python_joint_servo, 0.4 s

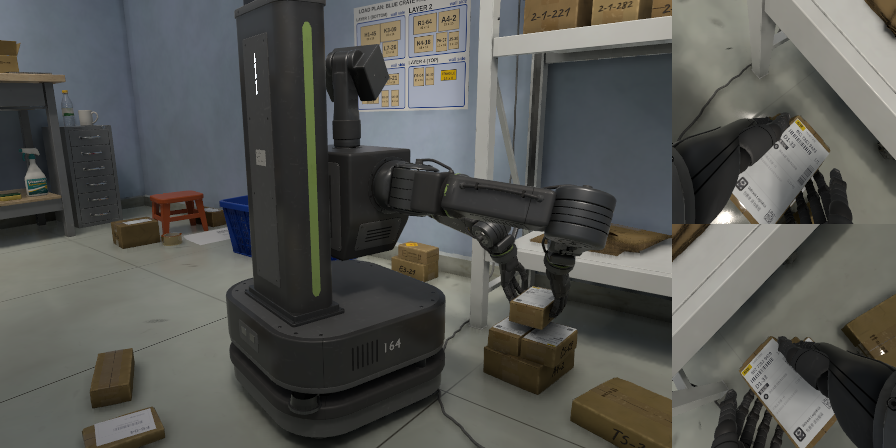R joints 80 77 -104 115 -96 41 -71, 455 -243 223, 4 85 -53, 48 -49 -73, 20, tips 51 78 70, 26 107 94, 5 115 98, -17 108 94, -38 91 81. L joints 72 -13 -97 80 -137 78 23, 456 -238 222, 46 -71 -53, -17 -66 73, 15, tips 51 -79 71, 26 -103 96, 5 -110 101, -17 -104 96, -38 -91 83. Torso joints 53. Base. Camera -608 -954 673, 53 82 -22, 83 -55 -3
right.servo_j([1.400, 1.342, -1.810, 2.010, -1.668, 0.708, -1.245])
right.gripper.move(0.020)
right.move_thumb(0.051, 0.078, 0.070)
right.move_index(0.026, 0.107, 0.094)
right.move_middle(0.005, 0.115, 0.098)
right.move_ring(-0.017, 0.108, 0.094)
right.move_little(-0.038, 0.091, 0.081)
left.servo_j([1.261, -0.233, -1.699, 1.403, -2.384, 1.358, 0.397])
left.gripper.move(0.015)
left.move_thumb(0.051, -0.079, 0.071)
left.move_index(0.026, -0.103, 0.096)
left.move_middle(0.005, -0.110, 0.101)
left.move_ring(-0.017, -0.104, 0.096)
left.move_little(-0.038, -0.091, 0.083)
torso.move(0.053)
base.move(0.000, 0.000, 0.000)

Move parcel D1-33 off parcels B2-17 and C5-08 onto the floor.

right.servo_j([1.496, 1.327, -1.741, 2.171, -1.740, 0.845, -0.951])
right.gripper.move(0.005)
right.move_thumb(0.050, 0.079, 0.070)
right.move_index(0.026, 0.102, 0.097)
right.move_middle(0.005, 0.110, 0.101)
right.move_ring(-0.017, 0.104, 0.097)
right.move_little(-0.038, 0.089, 0.083)
left.servo_j([1.449, -0.085, -1.689, 1.657, -2.237, 1.350, 0.417])
left.gripper.move(0.001)
left.move_thumb(0.050, -0.079, 0.071)
left.move_index(0.025, -0.098, 0.098)
left.move_middle(0.005, -0.104, 0.104)
left.move_ring(-0.016, -0.099, 0.099)
left.move_little(-0.039, -0.094, 0.080)
